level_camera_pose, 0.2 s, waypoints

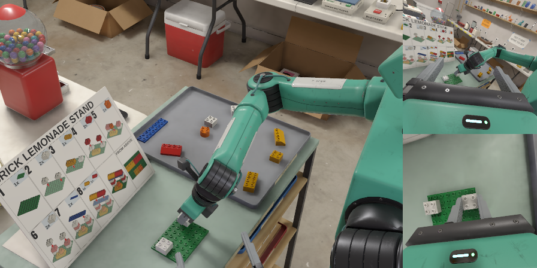R -34 987 823, -37 90 24, 55 1 83, 30. L 25 701 505, -21 7 98, 95 -21 22, 110. Camera 1029, 0 65 76, 100 -1 0
R492747456463590524555501583030 L506675376479507598595479522110

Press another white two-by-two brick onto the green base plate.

R491748456463590524555501583000
